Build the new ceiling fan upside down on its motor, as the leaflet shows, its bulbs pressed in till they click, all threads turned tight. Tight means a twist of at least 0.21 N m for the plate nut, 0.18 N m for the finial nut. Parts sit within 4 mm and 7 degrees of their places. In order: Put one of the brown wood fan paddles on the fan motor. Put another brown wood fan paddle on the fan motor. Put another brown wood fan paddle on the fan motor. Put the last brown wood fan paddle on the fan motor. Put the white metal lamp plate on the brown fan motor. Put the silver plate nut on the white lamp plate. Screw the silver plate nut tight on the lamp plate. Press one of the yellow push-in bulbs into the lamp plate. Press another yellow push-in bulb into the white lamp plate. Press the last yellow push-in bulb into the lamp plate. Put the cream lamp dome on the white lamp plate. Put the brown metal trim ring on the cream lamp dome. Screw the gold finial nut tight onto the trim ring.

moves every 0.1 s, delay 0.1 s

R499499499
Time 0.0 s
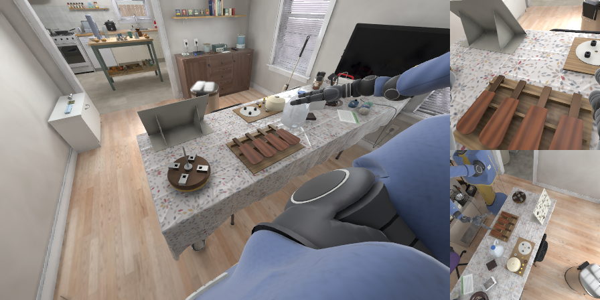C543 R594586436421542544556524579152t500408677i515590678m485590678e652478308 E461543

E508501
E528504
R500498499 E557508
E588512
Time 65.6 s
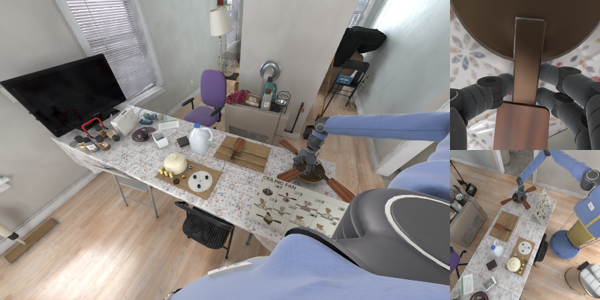C546 R625706405502600499550499413022t500478676i515522677m485522678e670560328 E477546

R499498499
hold
hold
hold
R499499498499500501500
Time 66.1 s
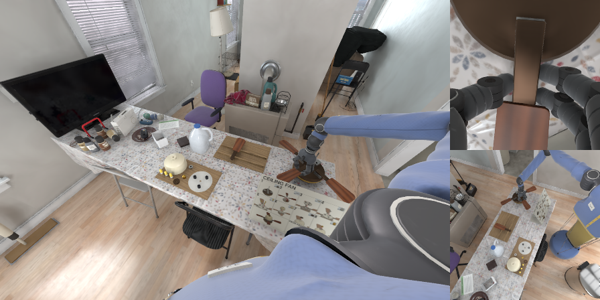C546 R625707405502600499550499413022t500478676i515522677m485522678e670559328 E477546

R499500498
R499501499
R500501499
R500500499
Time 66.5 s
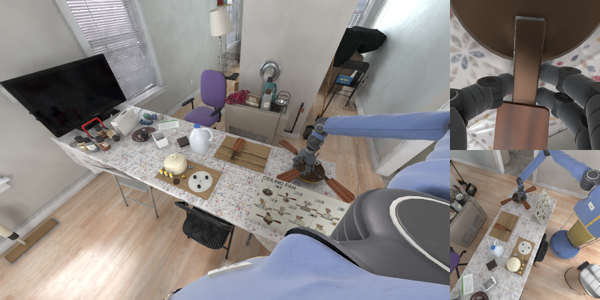C546 R625708405501600499550498413022t500478676i515522677m485522678e669560329 E477546

R500500499
hold
hold
hold
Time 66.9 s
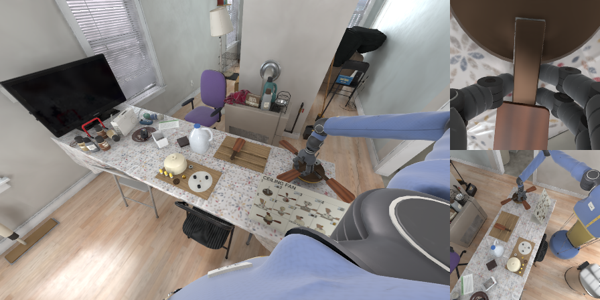C546 R625709405501600498550498413022t500478676i515522677m485522678e669560329 E477546

R499500498
R499502498
R499502499
R499502499t500517493i500488496m500486494
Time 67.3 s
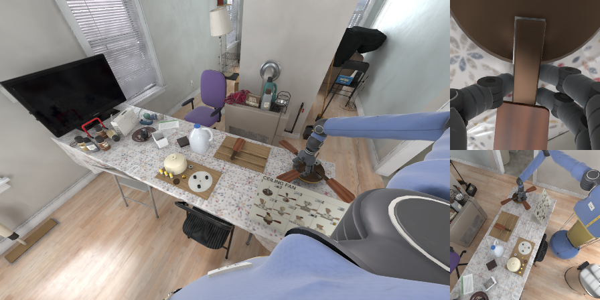C546 R625709405501600498550498413022t500478676i515522677m485522678e669560330 E477546

Rt500506498i500496499m500495498
Rt500499500i500501500m500501500
Rt500498500i500502500m500502500
R500498499t500497500i500503500m500503500
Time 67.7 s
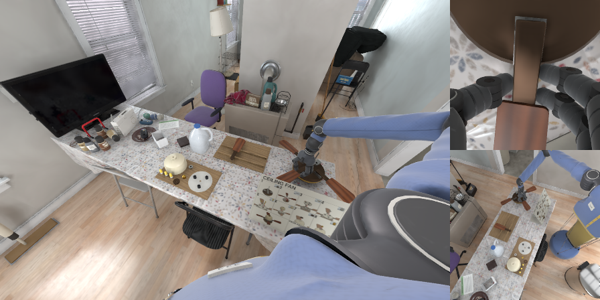C546 R625711405501600498550498413026t500476676i515524678m485523678e668560330 E477546

Rt500497500i500504500m500504500
Rt500488500i500511500m500512500
hold
hold
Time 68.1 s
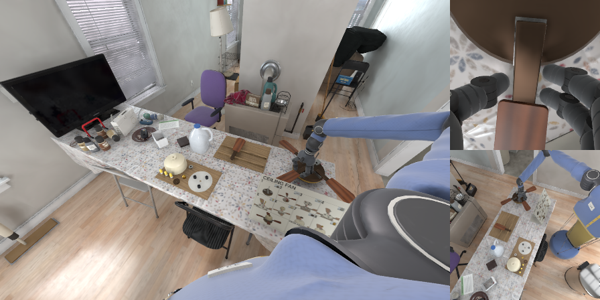C546 R625711405501600498550498413041t500468676i515531678m485531678e668560330 E477546

Rt500497500
R499497498
R499493498
R499487499
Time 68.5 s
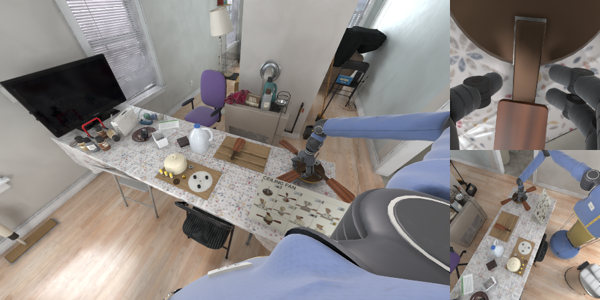C546 R625710405501600498550498413051t500463676i515536678m485536678e669560330 E477546

R498478500
R495472501501499499500t500503500i500497500m500496500
R484476506506497499500t500504500i500496500m500495500
R471486512510495498500t500504500m500495500
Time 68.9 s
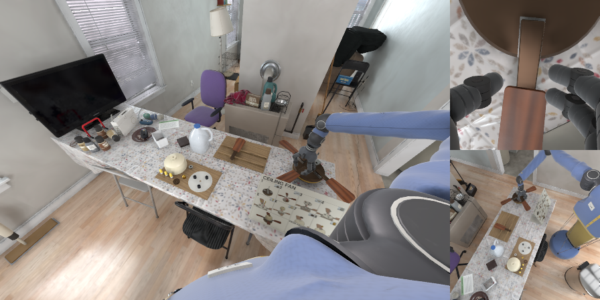C546 R623701406501600501551500414048t500464676i515535678m485535678e670559327 E477546

R462492517513494497500t500504500i500496500m500495500
R458495519515493497500t500504500i500496500m500495500
R458497519516492496500t500504500i500496500
R457497518516492496500i500498500
